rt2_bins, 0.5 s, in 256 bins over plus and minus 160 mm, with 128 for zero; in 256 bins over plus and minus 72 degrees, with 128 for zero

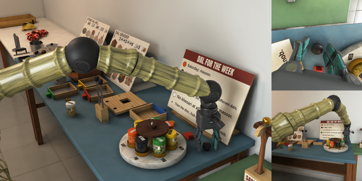R 897 -620 26, 0 0 -100, -94 34 0, 56. Base. Camera 176 -1436 757, 41 81 -41, 88 -47 -4

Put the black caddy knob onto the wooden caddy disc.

0 128 127 128 128 128 128 195 128 128 128
